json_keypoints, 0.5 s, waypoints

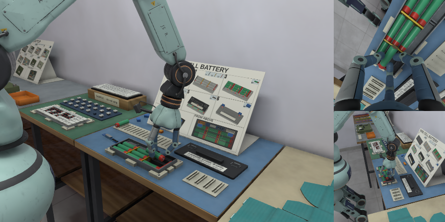R 340 -154 50, -22 12 -97, 97 11 -21, 20, tips 0 -20 147, 13 10 146, -14 10 146. Base. Camera -168 -658 442, 69 63 -34, 68 -73 2
{"arm": {"points": [367.4, -168.5, 165.5, 321.1, -155.7, 53.8, 359.7, -151.5, 45.3], "thumb": [0.0, -20.3, 147.3], "index": [13.5, 9.7, 145.9], "middle": [-13.7, 9.5, 145.9]}, "base": [0.0, 0.0, 0.000]}

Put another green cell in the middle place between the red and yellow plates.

{"arm": {"points": [366.3, -174.6, 152.8, 327.0, -162.8, 39.4, 351.3, -160.9, 33.9], "thumb": [0.0, -14.4, 144.5], "index": [10.3, 5.9, 144.2], "middle": [-10.4, 5.7, 144.2]}, "base": [0.1, 0.0, 0.000]}
